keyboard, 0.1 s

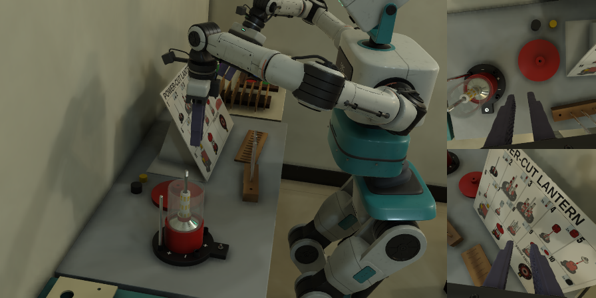R 47 578 1569, -43 85 -31, -58 0 81, 30. L -25 587 1124, -2 100 0, 12 1 99, 22. Base. Camera 819, 3 48 88, 100 -7 0

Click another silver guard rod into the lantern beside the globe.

L> d17 f2 w18 e4
